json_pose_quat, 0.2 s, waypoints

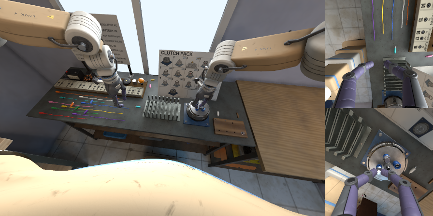R 445 -142 926, 0 1 -100, 51 -86 -1, 6, tips 0 -11 145, 0 11 146. L 373 249 991, 0 0 -100, 100 0 0, 23, tips 0 20 146, 0 -20 147. Base. Head 8 57. Camera 88 11 1428, 53 8 -84, 14 -99 0
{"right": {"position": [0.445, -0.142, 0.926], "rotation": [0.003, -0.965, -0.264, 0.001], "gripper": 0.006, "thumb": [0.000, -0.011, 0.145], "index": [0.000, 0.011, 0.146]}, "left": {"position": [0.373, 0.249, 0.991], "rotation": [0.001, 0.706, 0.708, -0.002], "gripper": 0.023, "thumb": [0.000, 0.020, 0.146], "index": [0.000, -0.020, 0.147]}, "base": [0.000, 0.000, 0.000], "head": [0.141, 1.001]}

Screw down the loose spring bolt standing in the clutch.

{"right": {"position": [0.445, -0.141, 0.926], "rotation": [0.001, -0.988, 0.154, 0.000], "gripper": 0.000, "thumb": [0.000, 0.017, 0.127], "index": [0.000, -0.031, 0.116]}, "left": {"rotation": [0.000, 0.706, 0.708, -0.001]}, "head": [0.152, 1.002]}
